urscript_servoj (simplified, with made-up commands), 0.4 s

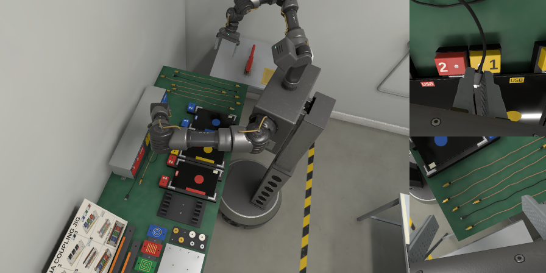R joints 124 52 -119 113 -62 28 -116, 481 -294 363, 0 34 -94, 100 0 0, 110. L joints 90 34 -115 93 -70 5 -34, 499 289 126, -14 0 -99, -5 -100 1, 11. Torso joints 837. Base. Camera 10 875 1475, 22 -46 -86, -87 -50 5
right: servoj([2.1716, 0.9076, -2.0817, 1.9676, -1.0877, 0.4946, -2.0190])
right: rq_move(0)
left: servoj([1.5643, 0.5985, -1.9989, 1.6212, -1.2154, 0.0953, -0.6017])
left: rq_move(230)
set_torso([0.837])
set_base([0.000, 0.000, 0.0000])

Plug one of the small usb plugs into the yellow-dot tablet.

right: servoj([2.1698, 0.9085, -2.0840, 1.9612, -1.0876, 0.4968, -2.0261])
left: servoj([1.5043, 0.5298, -1.9650, 1.5781, -1.2054, 0.0843, -0.4447])
left: rq_move(254)
set_base([0.000, 0.000, 0.0003])
